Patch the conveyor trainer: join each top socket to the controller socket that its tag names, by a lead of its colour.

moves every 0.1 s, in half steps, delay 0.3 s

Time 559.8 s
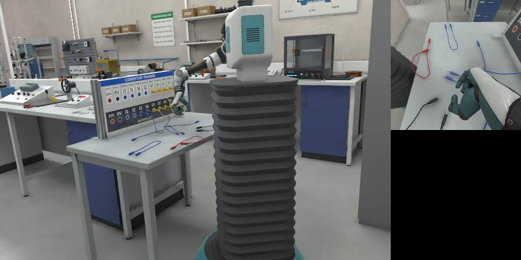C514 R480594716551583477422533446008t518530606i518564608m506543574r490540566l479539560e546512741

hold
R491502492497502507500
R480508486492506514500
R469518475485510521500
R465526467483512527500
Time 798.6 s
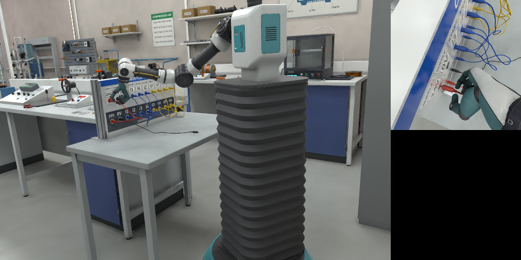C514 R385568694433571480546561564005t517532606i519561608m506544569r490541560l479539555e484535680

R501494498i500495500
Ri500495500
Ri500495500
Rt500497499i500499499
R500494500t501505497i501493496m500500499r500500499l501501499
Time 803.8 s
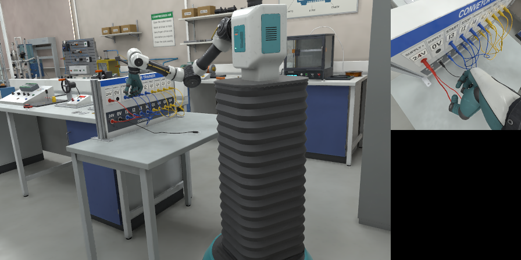C514 R407559683464586464518544588008t517531607i518564608m506543574r490540566l478539559e494537691

R532524480489462481500
R530522478487464482500
R530522478483464483500
R532522477481464482500
R532522477480466484500
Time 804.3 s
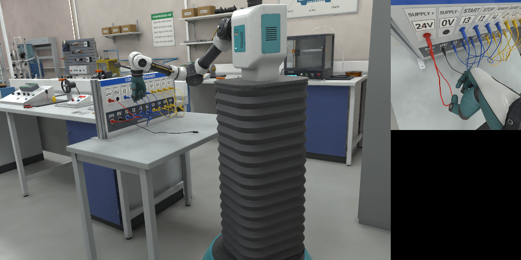C514 R415565679491588453497547588008t517531607i518564608m506543574r490540566l478539559e497536696

R530522478478468482500
R531524481477468484500
R530522485476466486500
R529520490475466490500
R528516491473468491500
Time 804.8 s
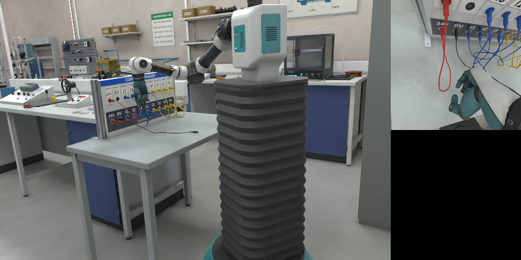C514 R424572673521577440480563575008t517531607i518564608m506543574r490540566l478539559e498534700

R525512494474468494500
R522510495474466497500
R520506498476466501500
R517504498478464505500
R514500501480464509500
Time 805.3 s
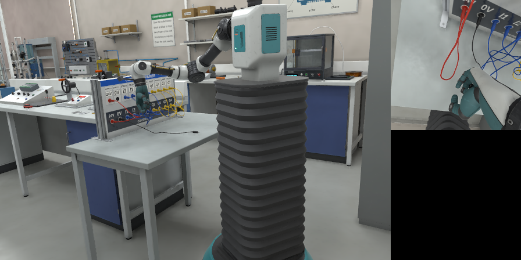C514 R431576671544561435468579552008t517531607i518564608m506543574r490540566l478539559e499532703

R512500502482464513500
R512500504483464515500
R512500504486462517500
R512498507489462517500
R512500507491462518500
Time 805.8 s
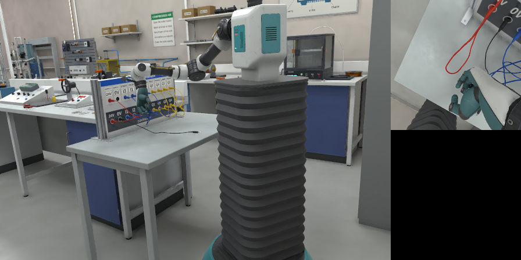C514 R435577672560553440451583526008t517531607i518564608m506543574r490540566l478539559e500530705

R514502508492462517500
R515504507492460517500
R516506505490460515500
R519508505489460514500
R522512505489460514500
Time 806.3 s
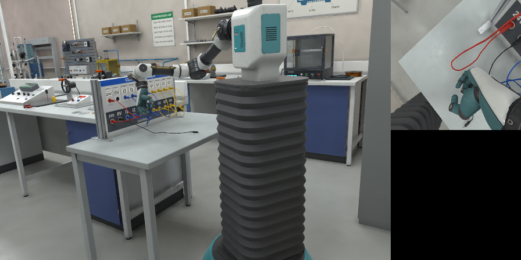C514 R438578674569557456436577500008t517531607i518564608m506543574r490540566l478539559e501529708

R523512500489462514500
R524514496487462513500
R525514494488462511500
R526514493487460510500
R528512491486460512500
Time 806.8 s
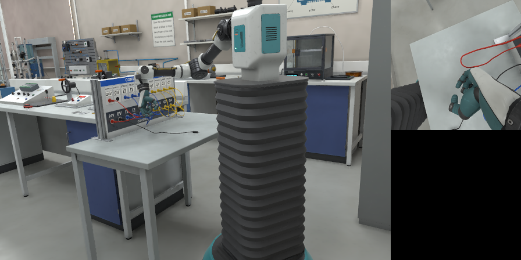C514 R443582676573563474432568472008t517531607i518564608m506543574r490540566l478539559e503529709

R529514490483460512500
R529514490484462510500
R529514490482462509500
R530514488481462511500
R532514490481462511500
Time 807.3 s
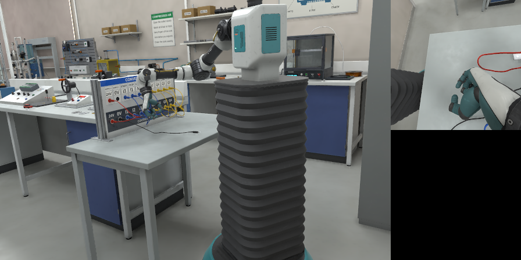C514 R449586675573567490440557443008t517531607i518564608m506543574r490540566l478539559e505530709

R532514490481464511500
R530514491480464509500
R530514491480464509500
R530514491480464509500
R530512491480466509500
